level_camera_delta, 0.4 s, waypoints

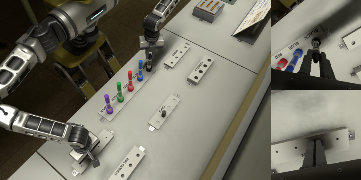R -189 872 243, 0 100 0, -61 0 -79, 3. L 74 789 717, 0 100 0, 99 0 11, 18. Base. Camera 906, 0 84 54, 100 0 0

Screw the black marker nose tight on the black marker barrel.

R500500500500500500497 L501500499500601500496
